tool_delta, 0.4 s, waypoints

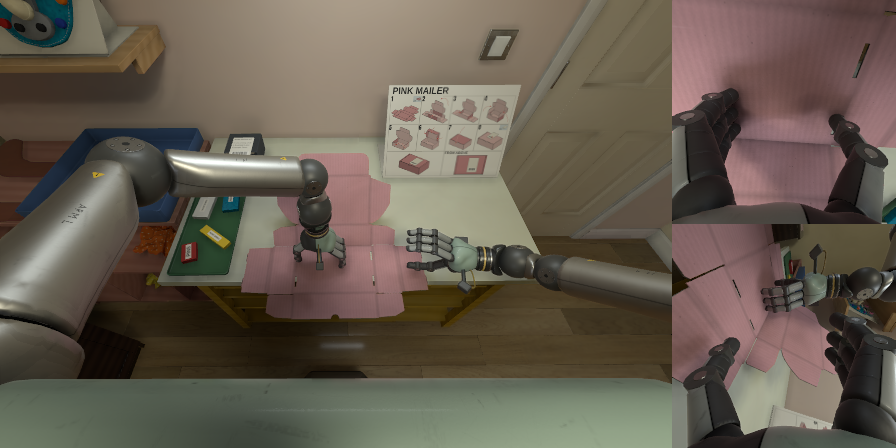R 199 612 334, -96 21 20, -20 -98 6, 103, tips 0 -63 145, 23 58 146, 0 58 146, -23 58 146. L -45 692 364, 1 100 0, -100 1 -2, 107, tips 0 63 144, 23 -58 146, 0 -61 147, -23 -61 146. Base. Head 0 55. Camera 710, 0 82 57, 100 0 0

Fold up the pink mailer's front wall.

R552485502505490502481t500512499i500492500m500492500r500492500 L501500512500500500498t500499501i500494500m500500501r500500500 B500500500 E499500
